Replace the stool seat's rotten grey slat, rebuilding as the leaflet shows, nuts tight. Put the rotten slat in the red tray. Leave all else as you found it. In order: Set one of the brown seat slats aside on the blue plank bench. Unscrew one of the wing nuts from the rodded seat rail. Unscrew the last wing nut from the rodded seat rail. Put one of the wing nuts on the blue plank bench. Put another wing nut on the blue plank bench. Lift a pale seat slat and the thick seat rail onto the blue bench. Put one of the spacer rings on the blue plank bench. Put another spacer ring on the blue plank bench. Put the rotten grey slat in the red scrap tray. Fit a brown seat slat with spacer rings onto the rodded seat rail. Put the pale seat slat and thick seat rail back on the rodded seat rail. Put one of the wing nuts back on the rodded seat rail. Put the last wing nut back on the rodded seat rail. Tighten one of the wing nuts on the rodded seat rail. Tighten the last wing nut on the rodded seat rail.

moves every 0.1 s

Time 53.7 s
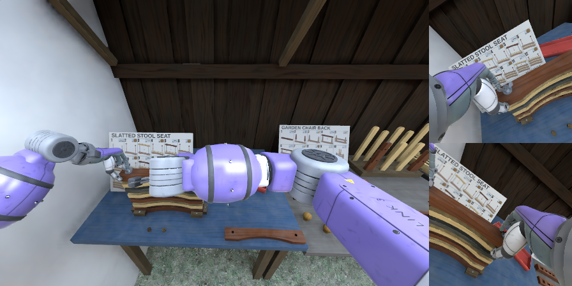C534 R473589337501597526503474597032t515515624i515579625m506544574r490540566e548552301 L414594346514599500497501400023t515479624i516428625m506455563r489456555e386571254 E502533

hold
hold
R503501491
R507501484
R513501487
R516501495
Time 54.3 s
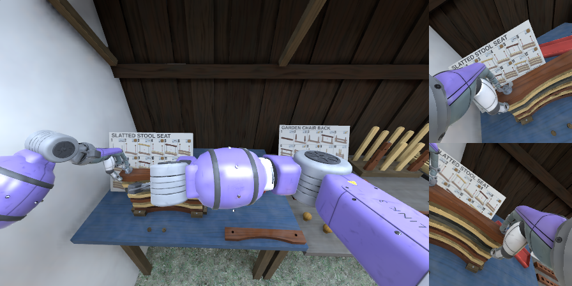C534 R476589332500597526503474597033t515515624i516581625m506544574r490540566e551553301 L414594346514599500497501400023t515479624i516428625m506455563r489456555e386571254 E502533

R517500503i499498500
R516500510
R513501515i498499500
R508500519e507494500
R500500518i498503500
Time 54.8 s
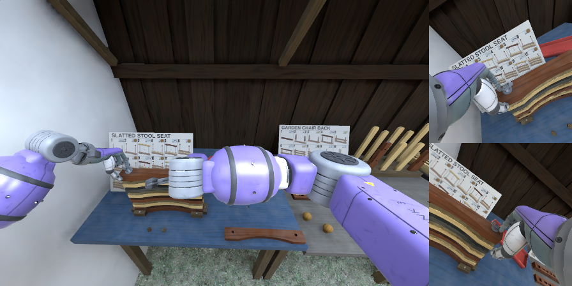C534 R482589337500597526502474597030t515514624i515575625m506544574r490540566e558552300 L414594346514599500497501400022t515479624i516428625m506455563r489456555e386571254 E502533

R493500515i499505500
R487500509i499506500
R483500502i500506500
R482500495i500505500
R484500488i501503500
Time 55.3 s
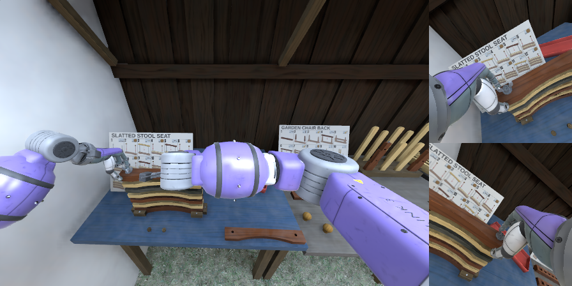C534 R477589340501597526503474597033t515514624i513582625m506544574r490540566e552552301 L414594346514599500497501400022t515479624i515428625m506455563r489456555e386571254 E502533

R489499484
R494499482i502498500
R501500484i502495500e501499500
R508500487i502493500
R515500494i501491500
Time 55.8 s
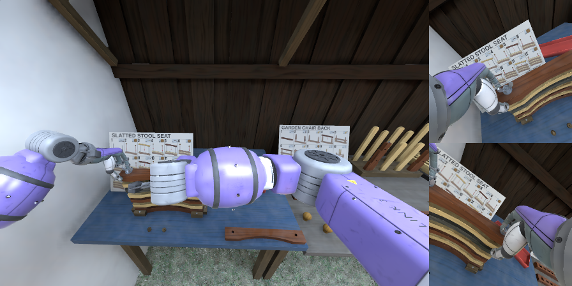C534 R476589332500597526503474597035t515514624i516585625m506544574r490540566e551552301 L414594346514599500497500400023t515479624i516428625m506455563r489456555e386571254 E502533

R518501502i500491500
R517501509i499492500
R514501514
R508500518i498500500
R502500519i498503500
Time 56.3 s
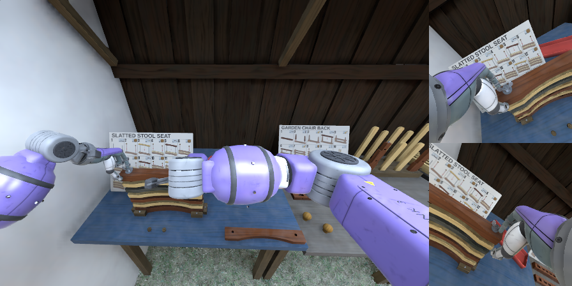C534 R482589336500597526502474597029t515514624i516572625m506544574r490540566e558552300 L414594346514599500497501400022t515479624i516428625m506455563r489456555e386571254 E502533

R495500516i498506500
R488500511i499508501
R483499503i499509501e483496503
R481499496i500507501
R483499490i501505500
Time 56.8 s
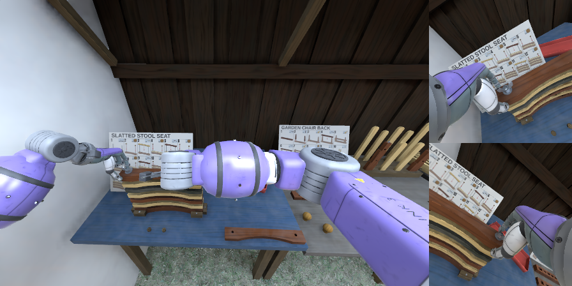C534 R477589340501597526503474597033t515515624i513581626m506544574r490540566e552551301 L414594346514599500497501400022t515479624i515428625m506455563r489456555e386571254 E502533

R487500485
R494500482i502498500
R501500483i502495500
R508500488i502493500
R513500494i501491500
